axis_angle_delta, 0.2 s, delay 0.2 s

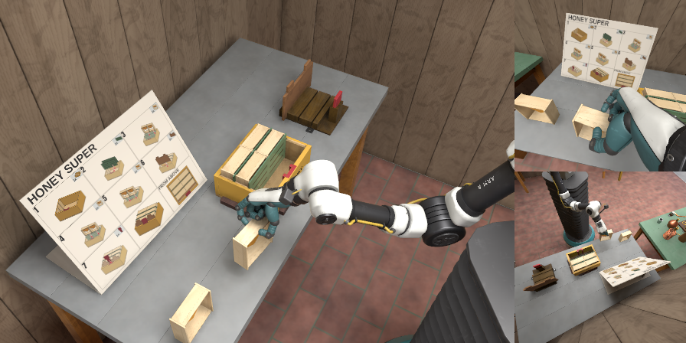R 573 -283 167, 34 35 -87, 71 -70 0, 19, tips 17 22 107, 17 69 108, 7 44 66, -10 42 59, -21 41 54. Base. Camera 640 386 1163, -8 -65 -76, -99 12 0

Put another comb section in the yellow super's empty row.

position: -2.1 -7.4 4.9; rotation: 0.02 -0.10 0.99 2.9; gripper: 1.6; thumb: 0.0 0.2 -0.1; index: 0.0 -0.4 -0.1; middle: 0.0 0.0 0.1; ring: 0.0 0.0 0.0; little: 0.1 -0.1 0.0
base: 0.0 0.0 0.0
